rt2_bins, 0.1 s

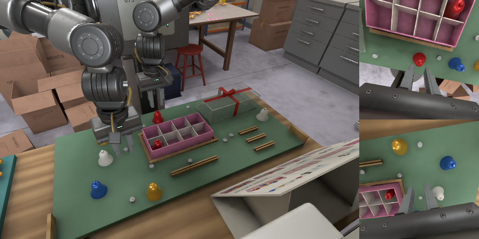R 569 -214 114, -1 0 -100, 12 -99 0, 24. L 380 -64 105, 0 0 -100, 3 -100 0, 24. Base. Camera 963 -211 540, -70 29 -66, 38 93 0

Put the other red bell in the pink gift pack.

0 134 112 128 128 128 128 200 128 128 128 129 128 128 199 128 128 128
